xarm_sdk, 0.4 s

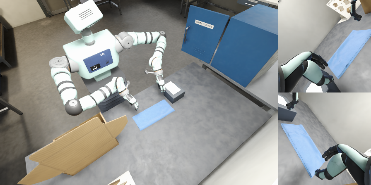R 407 58 108, 10 1 -100, 97 20 10, 39, tips 12 14 104, 18 65 105, 3 65 105. L 403 295 113, 13 -2 -99, -97 19 -13, 30, tips 12 -18 104, 18 -60 105, 3 -61 105. Base. Camera 884 -138 925, -54 28 -79, 54 84 -7
right.set_servo_cartesian([407.0, 58.2, 108.0, 174.3, 0.4, 101.7])
right.set_gripper_position(408)
right.move_thumb(12.3, 13.7, 104.1)
right.move_index(17.9, 65.0, 105.0)
right.move_middle(3.1, 64.9, 105.2)
left.set_servo_cartesian([402.6, 294.6, 113.4, -172.3, 0.3, -100.8])
left.set_gripper_position(312)
left.move_thumb(12.2, -18.3, 104.2)
left.move_index(18.0, -60.4, 105.4)
left.move_middle(3.3, -60.6, 105.3)
base.move(0.0, 0.0, 0.0)

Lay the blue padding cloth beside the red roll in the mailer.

right.set_servo_cartesian([410.9, 59.9, 114.0, 174.8, 0.0, 103.0])
right.set_gripper_position(419)
right.move_thumb(12.5, 13.7, 104.1)
right.move_index(17.8, 65.3, 105.0)
right.move_middle(3.2, 64.8, 105.2)
left.set_servo_cartesian([404.1, 295.8, 121.8, -172.1, 0.0, -101.7])
left.move_thumb(12.4, -18.4, 104.2)
left.move_index(17.9, -59.9, 105.4)
left.move_middle(3.3, -60.3, 105.2)
base.move(0.0, -0.2, 0.0)
